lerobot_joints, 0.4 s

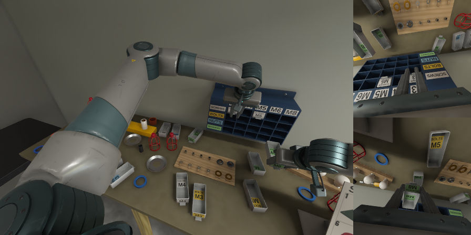R joints 105 25 -117 111 -122 54 -101, 682 -38 140, 53 21 -82, -37 93 0, 51. L joints 111 31 -107 98 76 -78 86, 744 189 261, 48 15 -86, -30 95 0, 18. Torso joints 735. Base. Head 38 34. Camera 128 55 629, 65 52 -56, 62 -78 0
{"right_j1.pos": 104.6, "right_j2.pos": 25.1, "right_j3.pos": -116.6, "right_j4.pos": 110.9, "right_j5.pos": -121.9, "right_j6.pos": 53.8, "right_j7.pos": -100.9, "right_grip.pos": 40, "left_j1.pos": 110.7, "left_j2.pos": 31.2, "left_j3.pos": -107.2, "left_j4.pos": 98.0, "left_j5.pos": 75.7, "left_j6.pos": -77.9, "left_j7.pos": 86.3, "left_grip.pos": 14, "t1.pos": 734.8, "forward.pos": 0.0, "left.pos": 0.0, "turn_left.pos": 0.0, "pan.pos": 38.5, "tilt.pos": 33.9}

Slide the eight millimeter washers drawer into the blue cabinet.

{"right_j1.pos": 102.4, "right_j2.pos": 25.9, "right_j3.pos": -117.7, "right_j4.pos": 103.0, "right_j5.pos": -121.2, "right_j6.pos": 47.7, "right_j7.pos": -108.9, "right_grip.pos": 31, "left_j1.pos": 111.5, "left_j2.pos": 39.1, "left_j3.pos": -110.3, "left_j4.pos": 108.5, "left_j5.pos": 75.5, "left_j6.pos": -86.1, "left_j7.pos": 106.0, "left_grip.pos": 14, "t1.pos": 735.3, "forward.pos": -0.1, "left.pos": 0.1, "turn_left.pos": 0.0, "pan.pos": 38.5, "tilt.pos": 33.9}
